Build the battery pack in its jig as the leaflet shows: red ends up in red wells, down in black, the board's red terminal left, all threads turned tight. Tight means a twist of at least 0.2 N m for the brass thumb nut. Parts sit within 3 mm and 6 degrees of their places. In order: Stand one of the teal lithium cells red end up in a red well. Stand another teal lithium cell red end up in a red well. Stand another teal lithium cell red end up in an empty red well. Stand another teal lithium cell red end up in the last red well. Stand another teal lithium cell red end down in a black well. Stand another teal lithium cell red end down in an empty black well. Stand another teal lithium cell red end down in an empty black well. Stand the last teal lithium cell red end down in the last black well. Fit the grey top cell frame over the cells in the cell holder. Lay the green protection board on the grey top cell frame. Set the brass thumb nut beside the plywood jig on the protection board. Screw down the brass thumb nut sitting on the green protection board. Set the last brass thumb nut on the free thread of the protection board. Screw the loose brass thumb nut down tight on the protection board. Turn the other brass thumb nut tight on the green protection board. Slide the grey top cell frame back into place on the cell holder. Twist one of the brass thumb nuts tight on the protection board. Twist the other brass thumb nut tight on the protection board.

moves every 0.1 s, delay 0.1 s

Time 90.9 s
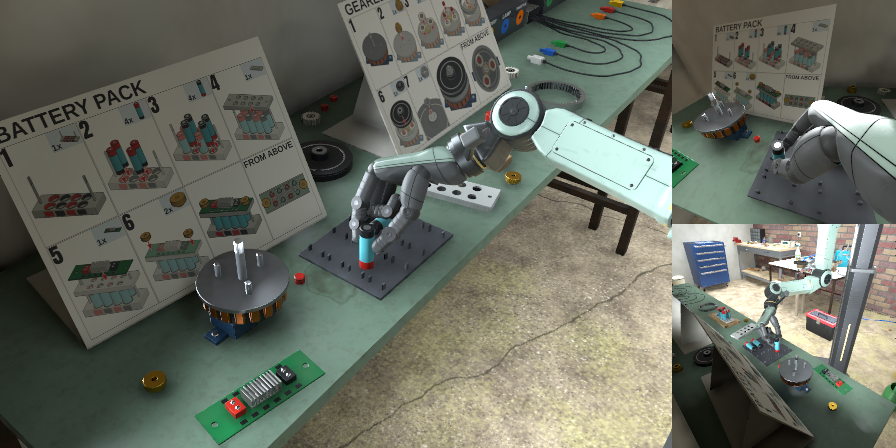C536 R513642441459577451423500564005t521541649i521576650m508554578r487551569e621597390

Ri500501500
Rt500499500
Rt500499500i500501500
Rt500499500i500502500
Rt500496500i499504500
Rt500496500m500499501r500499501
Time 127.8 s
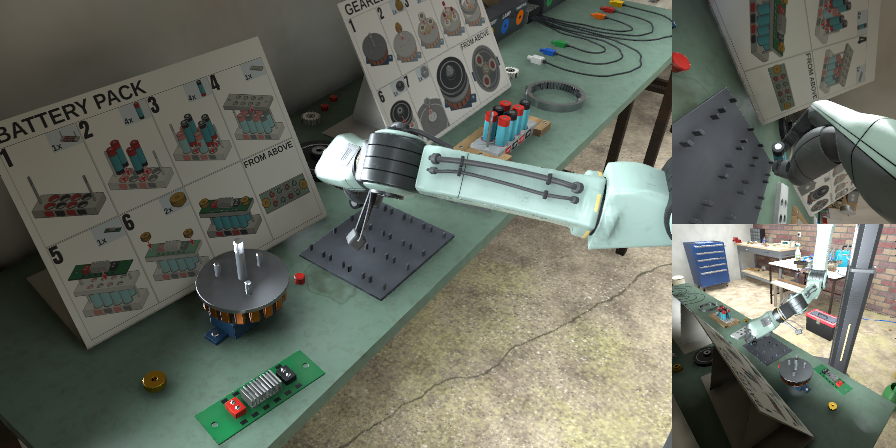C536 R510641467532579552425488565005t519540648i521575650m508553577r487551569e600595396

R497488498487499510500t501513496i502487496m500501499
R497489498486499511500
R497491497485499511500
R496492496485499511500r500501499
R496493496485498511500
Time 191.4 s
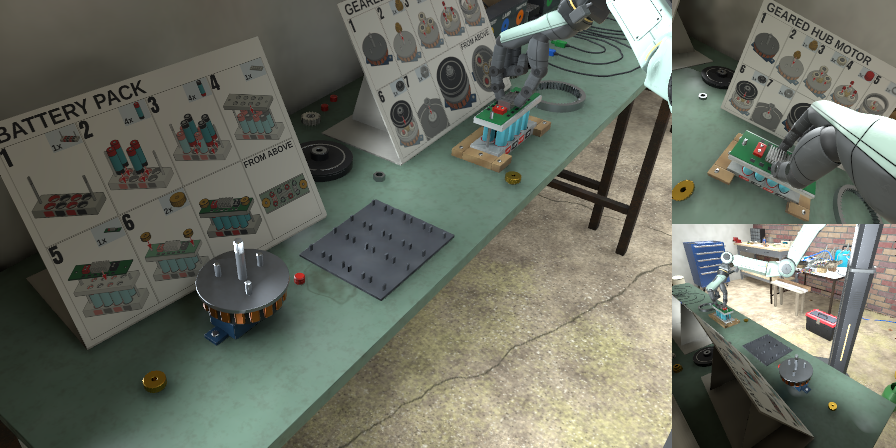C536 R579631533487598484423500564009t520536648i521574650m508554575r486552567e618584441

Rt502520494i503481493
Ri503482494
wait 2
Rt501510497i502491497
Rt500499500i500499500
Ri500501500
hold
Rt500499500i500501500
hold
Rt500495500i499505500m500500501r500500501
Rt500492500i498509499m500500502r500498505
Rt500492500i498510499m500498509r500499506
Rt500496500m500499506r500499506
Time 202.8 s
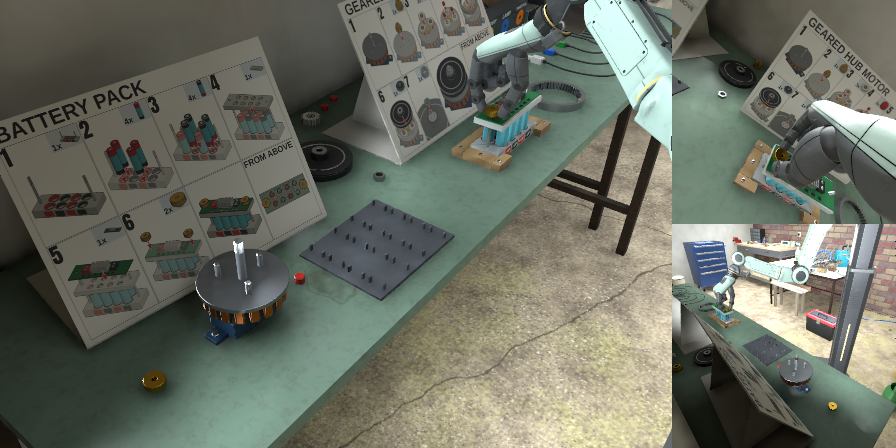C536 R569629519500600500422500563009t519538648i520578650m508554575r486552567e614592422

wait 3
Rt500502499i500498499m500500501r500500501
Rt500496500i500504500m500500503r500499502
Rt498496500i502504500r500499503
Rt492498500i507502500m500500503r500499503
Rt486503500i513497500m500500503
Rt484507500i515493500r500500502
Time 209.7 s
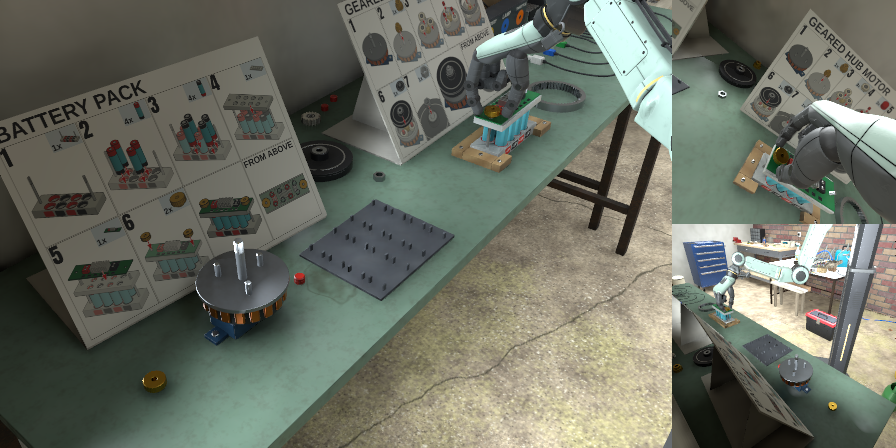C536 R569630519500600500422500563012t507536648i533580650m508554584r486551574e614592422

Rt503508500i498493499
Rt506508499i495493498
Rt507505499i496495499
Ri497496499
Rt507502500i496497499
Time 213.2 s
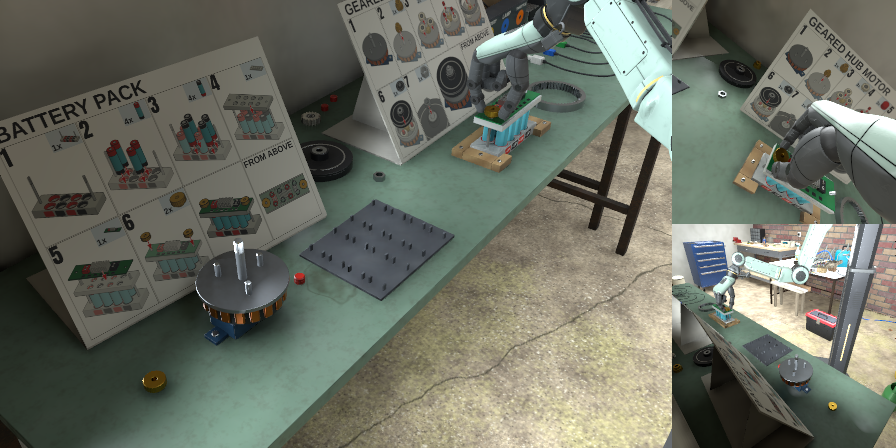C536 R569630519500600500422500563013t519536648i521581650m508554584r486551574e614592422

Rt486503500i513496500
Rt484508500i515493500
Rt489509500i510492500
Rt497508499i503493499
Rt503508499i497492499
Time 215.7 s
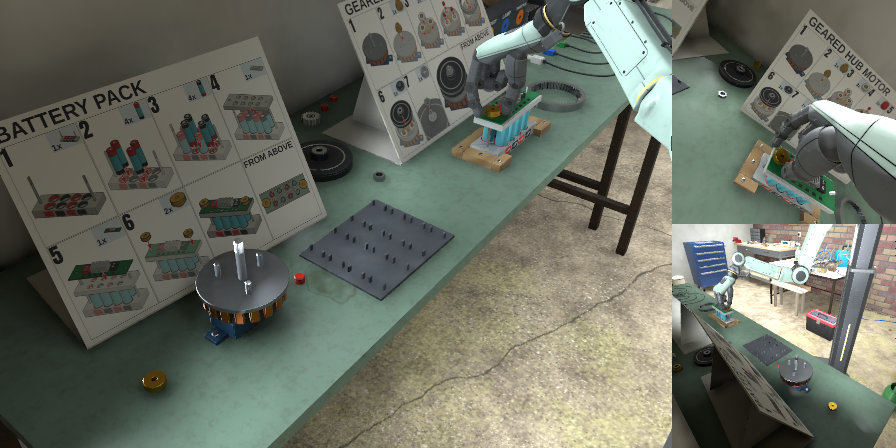C536 R569630519500600500422500563004t501541648i539575650m508554584r486551574e614592422

Rt507505500
Ri497496499
Rt507503500i496497499
Rt508502499i495498499
Rt510502498i494499498
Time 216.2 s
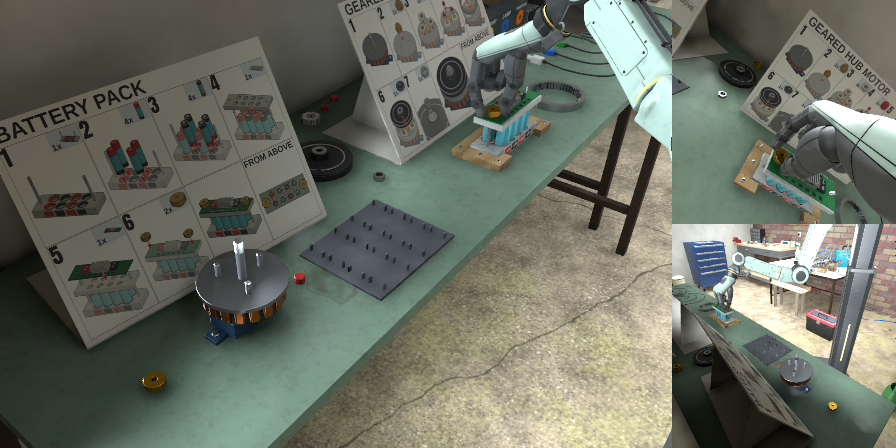C536 R569630519500600500422500563000t505544649i535572650m508554584r486551574e614592422

Rt510502498i493498498
Rt511503498i493497498
Rt510504499i493496499
Rt509506499i495495499
Rt505500500i496501500
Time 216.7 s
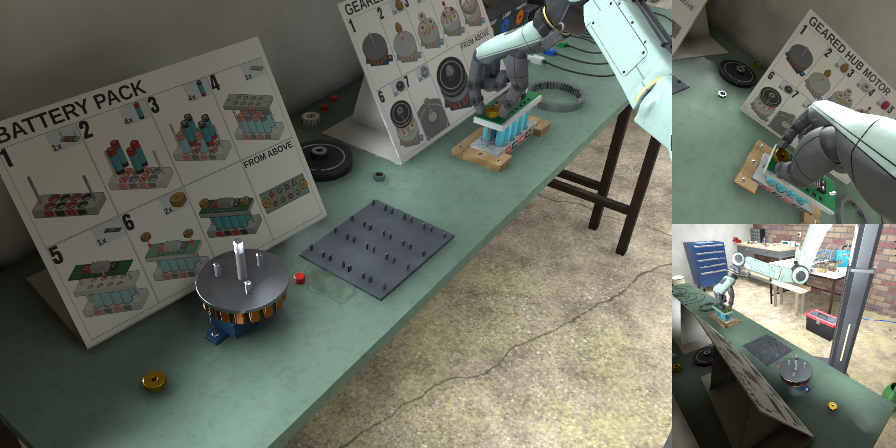C536 R569630519500600500422500563009t515538648i524578650m508554584r486551574e614592422

Rt503498500i499503500
Rt501496500i499504500
Rt498497500i503503500
Rt491499500i508500500
Rt485504500i514496500
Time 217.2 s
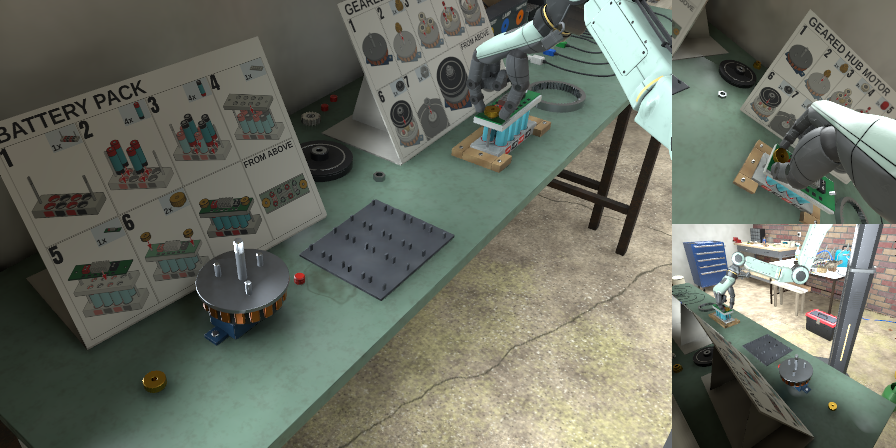C536 R569630519500600500422500563015t519534649i521582650m508554584r486551574e614592422

Rt484508500i514492500
Rt491509499i509492499
Rt499509499i502492499
Rt505508499i497493498
Rt506507500i495493499
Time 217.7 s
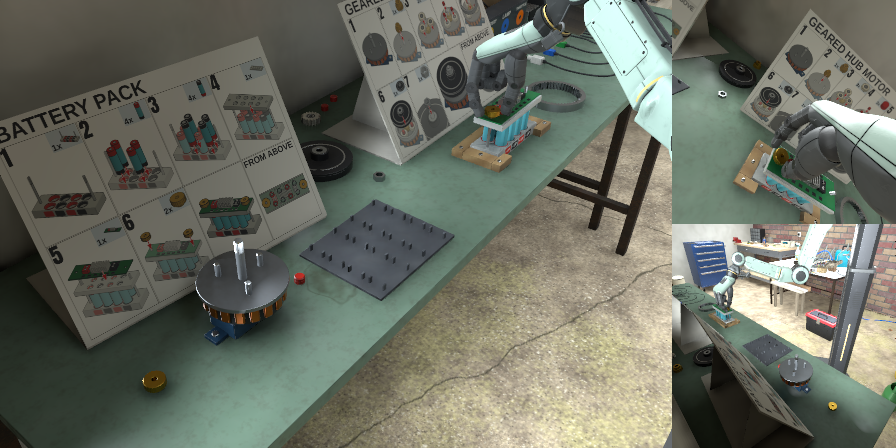C536 R569630519500600500422500563001t502543648i538573650m508554584r486551574e614592422

Rt506504500i496496499
Rt506503500i496497499
R500501500t508502500i496498499
Rt509502499i494498499
Rt510502499i493498499
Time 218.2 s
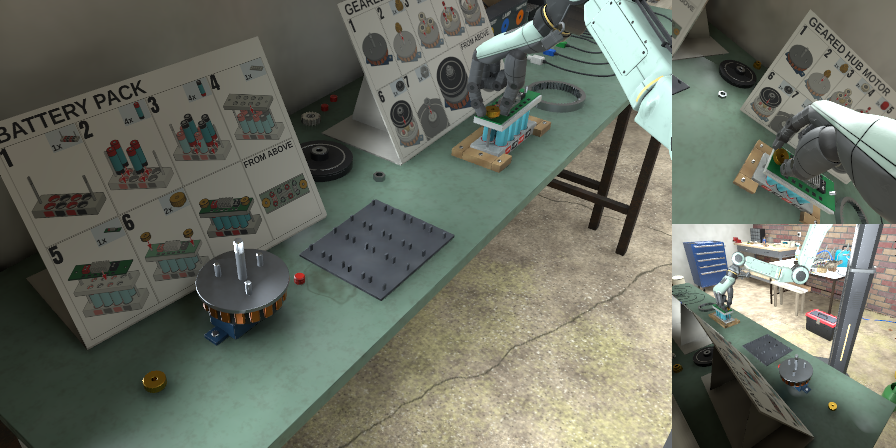C536 R569630519500600500422500563001t505543649i534573650m508554584r486551574e614592422

Rt511503498i493498498
Rt511504498i494497498
Rt510505498i495495498
Rt508506499i496495499
Rt504498500i497501500
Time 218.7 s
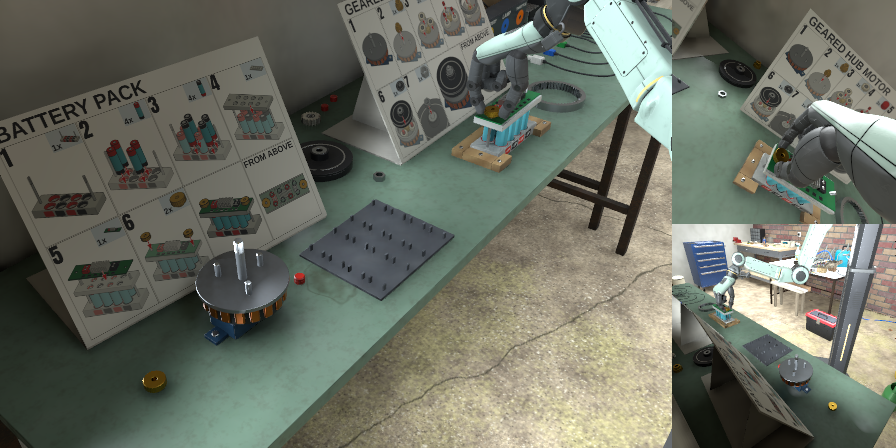C536 R569630519500600500422500563009t516538648i523578650m508554584r486551574e614592422

Rt502496500i499504500
Rt500496500i501504500
Rt494498500i506502500
Rt487502500i512498500
Rt484507500i515493500
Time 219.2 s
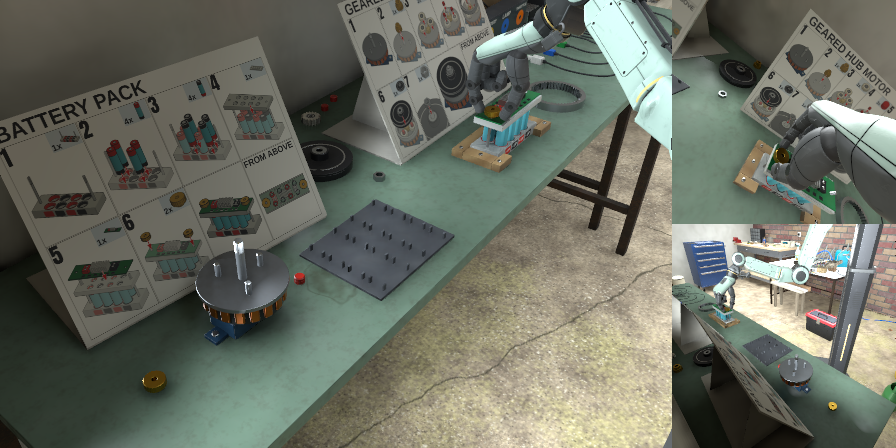C536 R569630519500600500422500563015t518534648i523583650m508554584r486551574e614592422

Rt488509500i512491500
Rt495509499i504492499
Rt503508499i498493499
Rt506508499i495493498
Rt506505500i496495499
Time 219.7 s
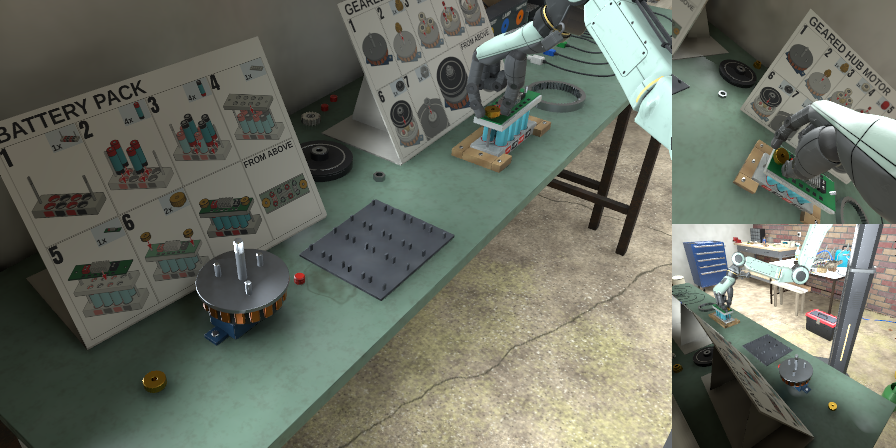C536 R569630519500600500422500563000t503544648i537572649m508554584r486551574e614592422

Rt506503500i497497499
Rt507502500i496498499
Rt509502500i495498499
Rt510502499i494498499
Rt510502499i493498499
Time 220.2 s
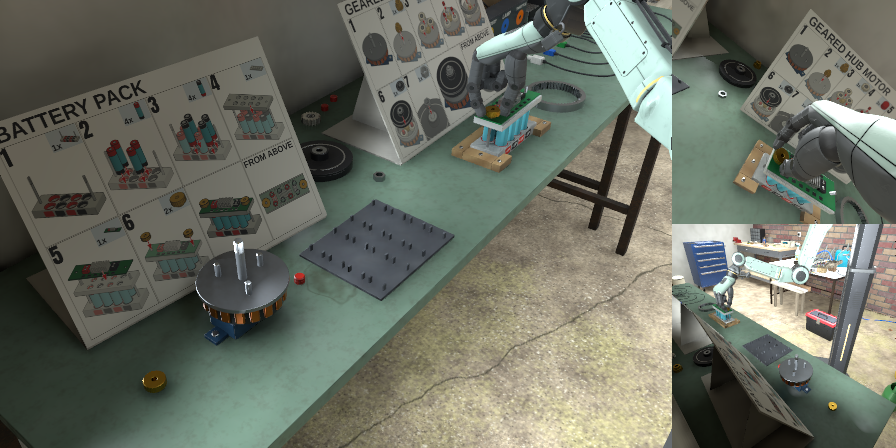C536 R569630519500600500422500563002t506542649i533574650m508554584r486551574e614592422

Rt511503498i493497498
Rt510504498i493496498
Rt509506498
Rt505500500i497501500
Rt503497500i499503500
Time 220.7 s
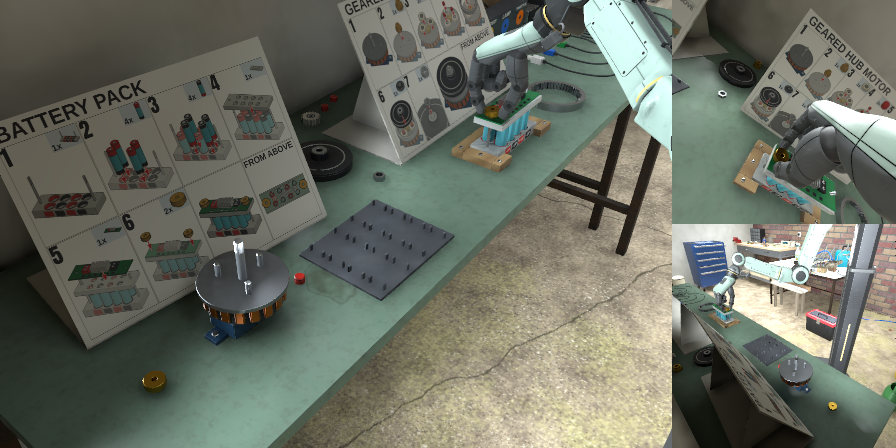C536 R569630519500600500422500563010t517538648i522578650m508554584r486551574e614592422

Rt501496500i499504500
Rt496497500i503503500
Rt489500500i510500500
Rt485505500i515495500
Rt485509500i514492500
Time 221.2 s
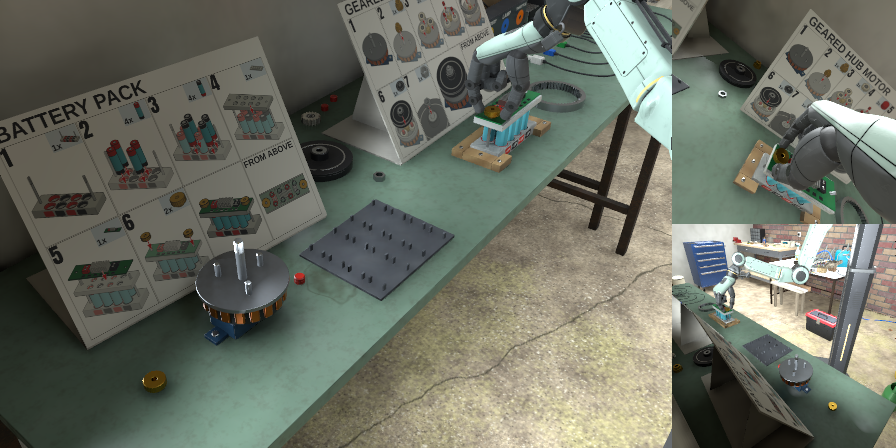C536 R569630519500600500422500563015t515534648i525582650m508554584r486551574e614592422

Rt492509500i507492500
Rt500508499i500492499
Rt506508499i496492498
Rt506507499i495493498
Rt506504500i497497499
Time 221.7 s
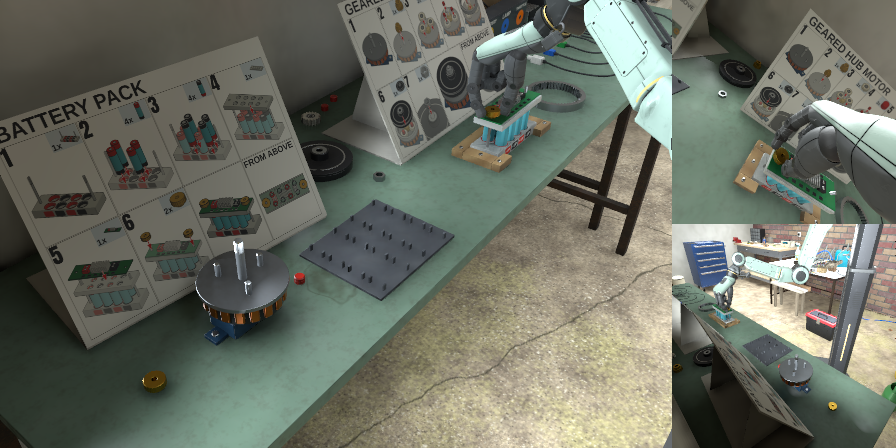C536 R569630519500600500422500563000t503545648i536571649m508554584r486551574e614592422

Rt506503500i496497499
Rt508502499i495498499
Rt509502499i494499499
Rt511502499i494498499
Rt511503499i493497499
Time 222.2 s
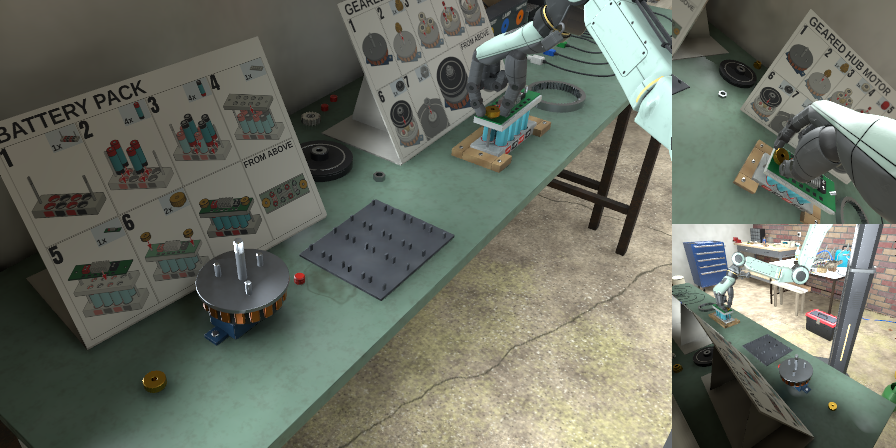C536 R569630519500600500422500563004t507542648i531575650m508554584r486551574e614592422

Rt510504498i493496498
Rt509505498i494495498
Rt507506498
Rt503498500i498502500
Rt502496500i500505500
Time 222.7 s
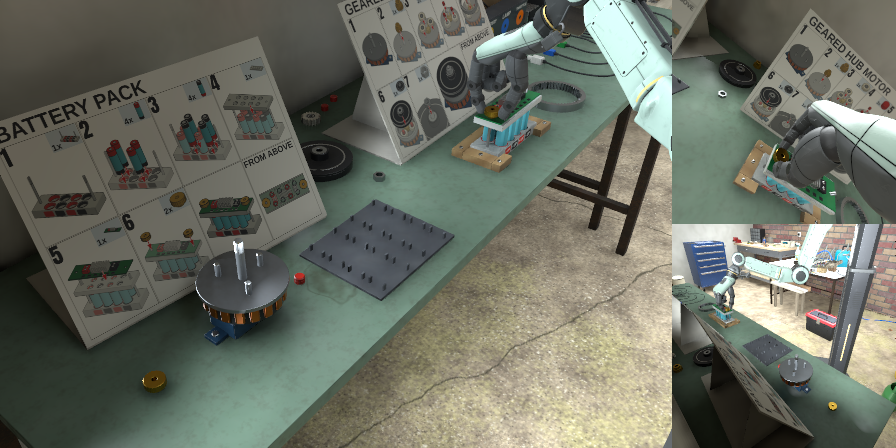C536 R569630519500600500422500563010t518537648i521578650m508554584r486551574e614592422

Rt499496500i502504500
Rt493499500i508501500
Rt486503500i513497500
Rt484508500i514493500
Rt489509500i510492500
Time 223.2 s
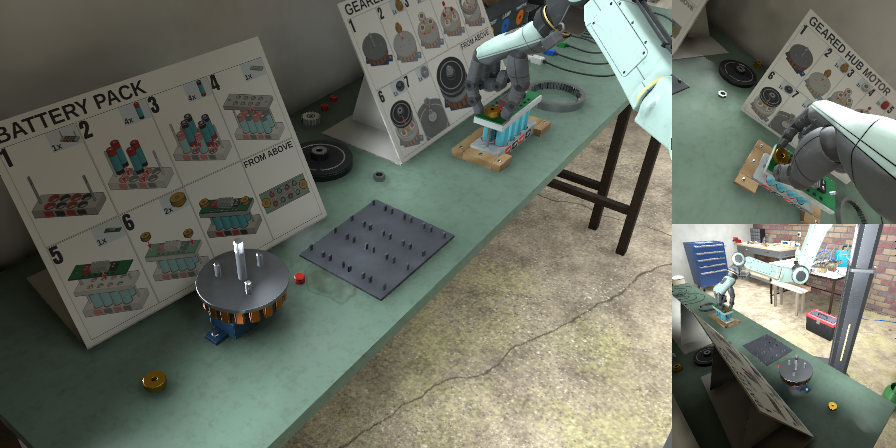C536 R569630519500600500422500563014t512535648i529581650m508554584r486551574e614592422

Rt497509499i503492499
Rt504508499i498492499
Rt506508500i495493499
Rt506504500
Rt506503500i496497499
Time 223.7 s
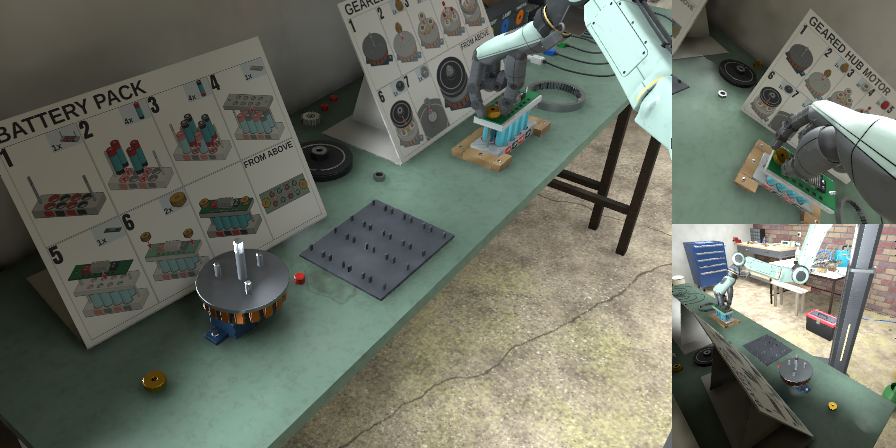C536 R569630519500600500422500563000t503545648i536571650m508554584r486551574e614592422

Rt507502499i496498498
Rt509502499i495499498
Rt510502499i494499499
Rt511502499i493498499
Rt511503499i493497499
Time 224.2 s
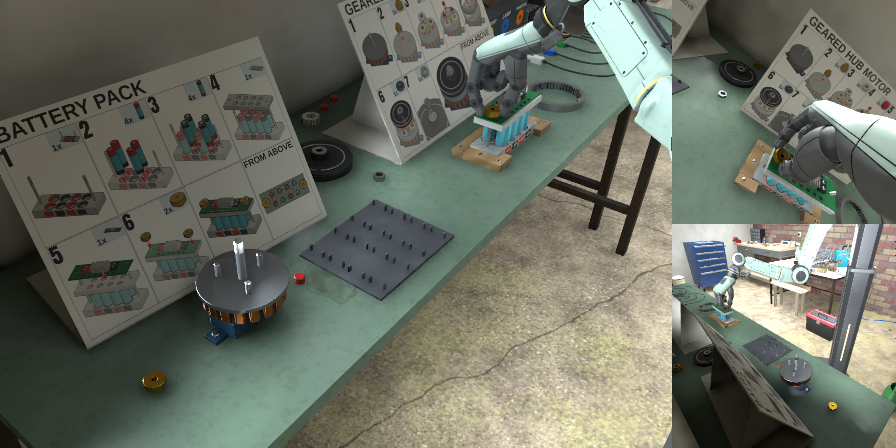C536 R569630519500600500422500563005t509541648i531575650m508554584r486551574e614592422

Rt510505498i494496498
Rt508506498i495495498
Rt504499500i497501500
Rt502496500i499504500
Ri500504500
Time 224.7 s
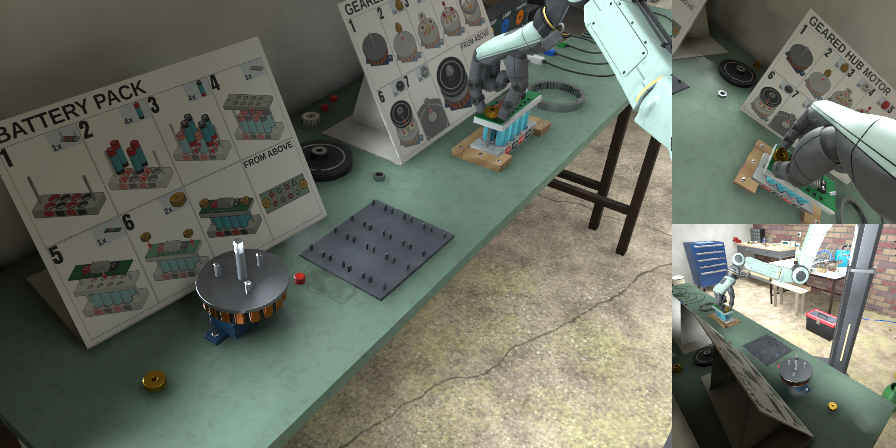C536 R569630519500600500422500563010t519537648i521579650m508554584r486551574e614592422

Rt496498500i505502500
Rt488501500i511498500
Rt484506500i515494500
Rt486508500i513492500
Rt494509500i506492500
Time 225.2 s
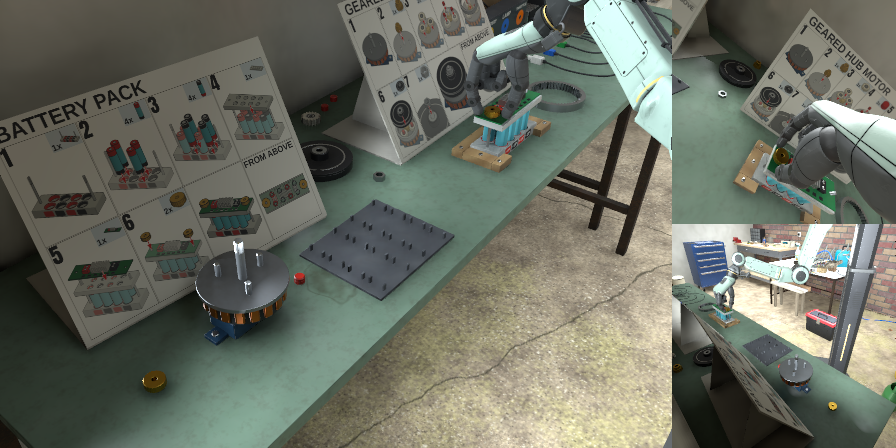C536 R569630519500600500422500563012t508536649i532580650m508554584r486551574e614592422

Rt501508499i499493499
Rt506508499i495492499
Rt507505500
Rt506504500i497497499
Rt506503500i496498499
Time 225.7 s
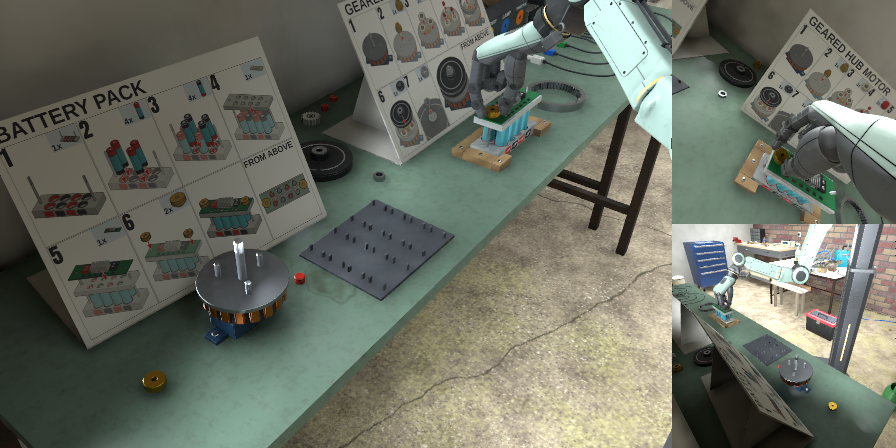C536 R569630519500600500422500563000t504544648i536571650m508554584r486551574e614592422

Rt508502499i495498498
Rt509502499i494499499
Rt510502498i493498498
Rt511503498i493497498
Rt510504498i493496498
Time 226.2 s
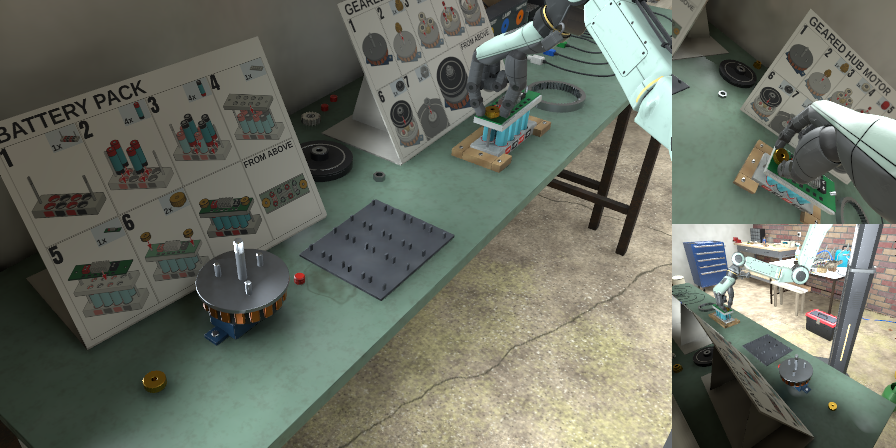C536 R569630519500600500422500563006t510540649i529576650m508554584r486551574e614592422

Rt509505499i495495499
Rt505500500i496500500
Rt503498500i499503500
Rt501496500i499504500
Rt498497500i503503500
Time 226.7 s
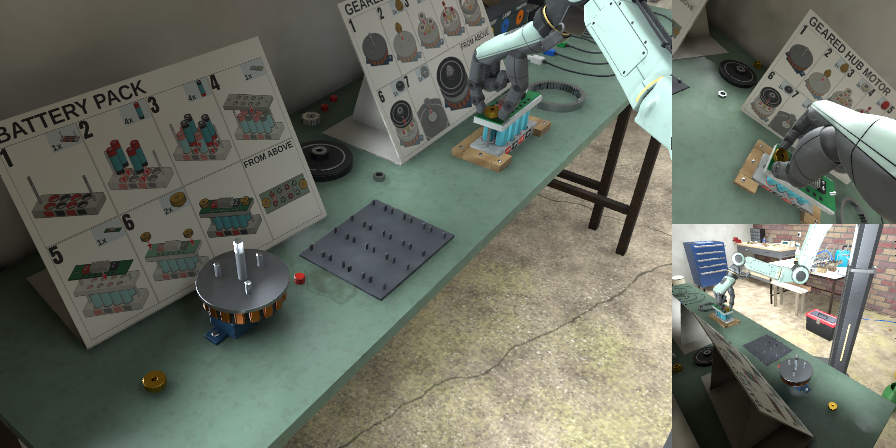C536 R569630519500600500422500563011t519536648i521580650m508554584r486551574e614592422

Rt491499500i509500500
Rt485504500i514496500
Rt484508500i514492500
Rt491509500i509492500
Rt499509499i502492499
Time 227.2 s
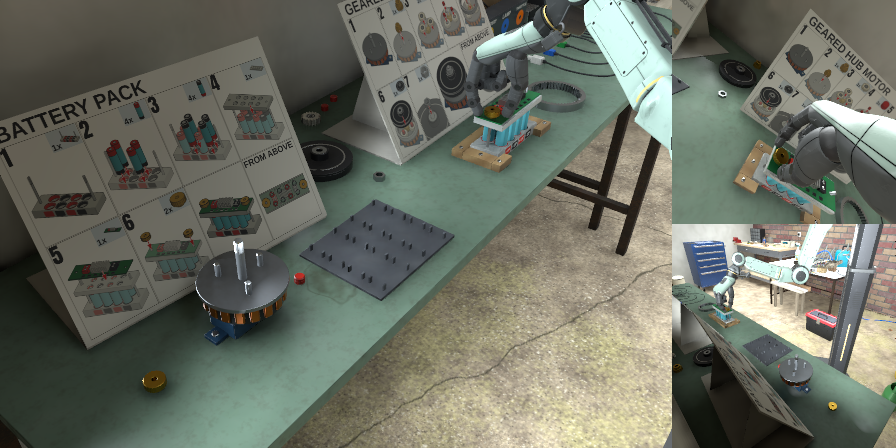C536 R569630519500600500422500563010t505537649i535578650m508554584r486551574e614592422

Rt505508499i497493498
Rt506508499i495493498
Rt506504500i496496499
Rt506503500i496497500
Rt508502499i496498499
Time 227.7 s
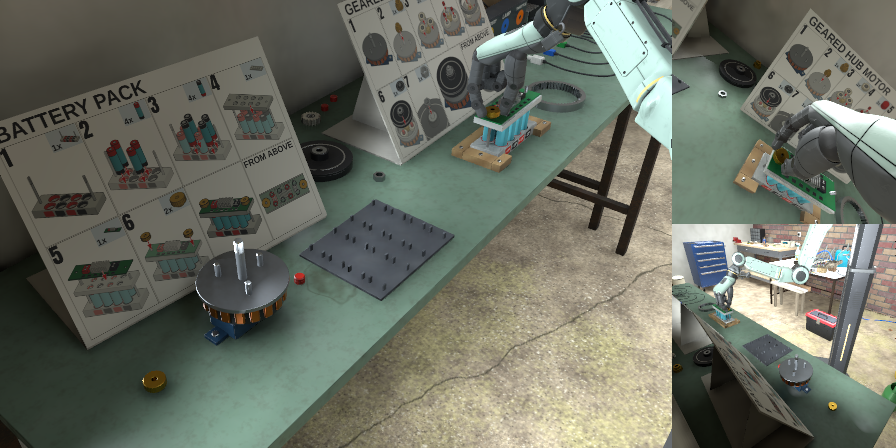C536 R569630519500600500422500563000t504545648i535571649m508554584r486551574e614592422

Rt509502499i495498499
Rt510502499i493498498
Rt511503499i493498499
Rt511504498i493497498
Rt510505498i494496498
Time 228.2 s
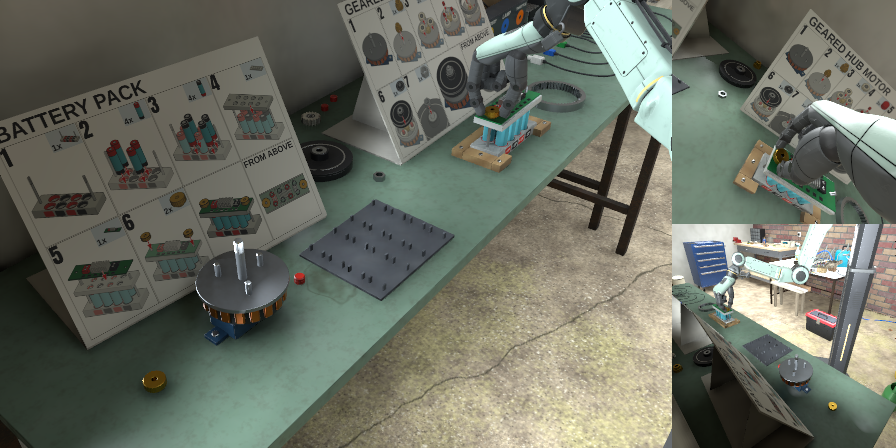C536 R569630519500600500422500563007t511539649i528577650m508554584r486551574e614592422

hold
Rt503499500i497501500
Rt501496500i499504500
Rt500496500i501504500
Rt494498500i506502500
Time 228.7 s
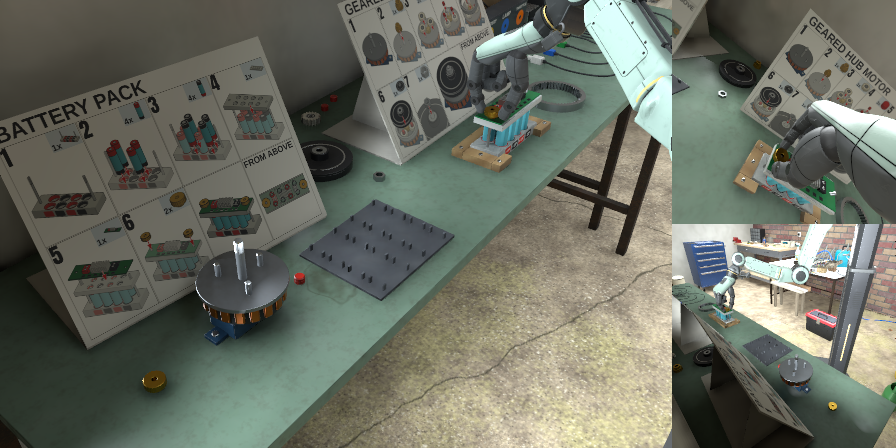C536 R569630519500600500422500563012t519536648i521580650m508554584r486551574e614592422

Rt487502500i512498500
Rt484507500i515493500
Rt488509500i511491500
Rt496509500i505492500
Rt503508499i498493499
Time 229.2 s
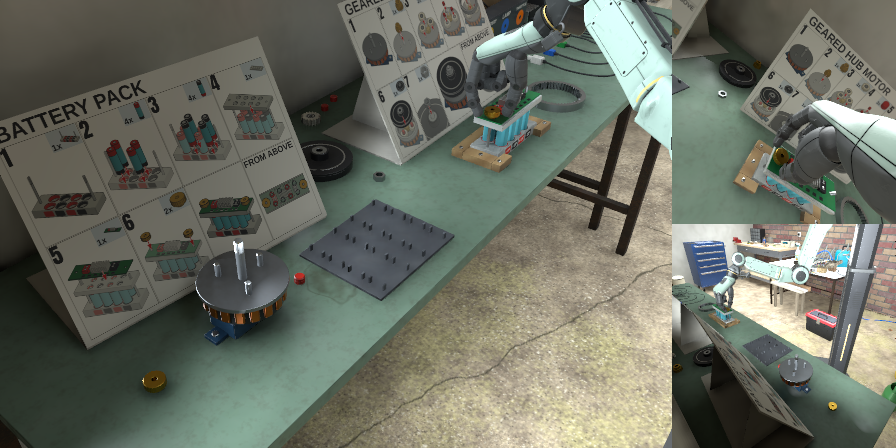C536 R569630519500600500422500563007t503539649i537576650m508554584r486551574e614592422

Rt506508499i495493498
Rt506505500i496495499
Rt506503500i497497499
Rt507503500i496498499
Rt509502499i495498499
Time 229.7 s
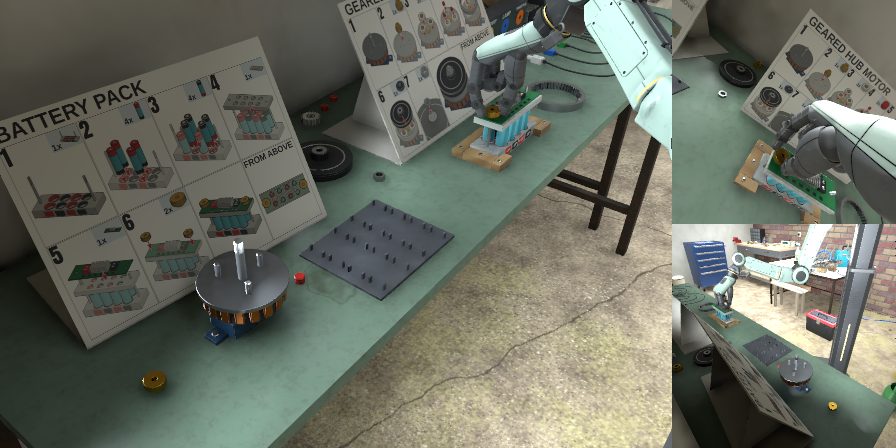C536 R569630519500600500422500563000t504544649i535571650m508554584r486551574e614592422

Rt510502499i494498499
Rt510502498i493498498
Rt511503498i493497498
Rt510505498i493496498
Rt508506499i495495499
